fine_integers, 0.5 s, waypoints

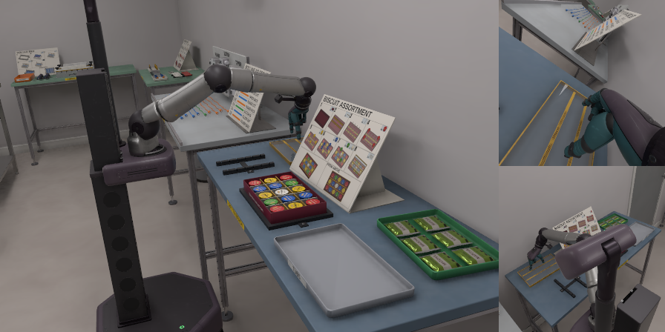R 660 -10 924, -1 0 -100, 9 100 0, 61, tips 16 -6 124, 15 96 127, 6 43 74, -10 40 67, -21 39 60. Base. Camera -19 -1748 1460, 25 91 -34, 96 -29 -7
65954,-979,92373,-1399,-31333,-25,6079,1554,-618,12429,1550,9596,12660,580,4325,7439,-990,4010,6653,-2081,3918,5961,0,0,0

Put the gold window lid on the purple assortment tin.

66849,-941,90665,-986,-31420,4,6069,1550,-636,12424,1537,9982,12537,575,4330,7440,-980,4014,6610,-2033,3921,5967,1,-22,-1
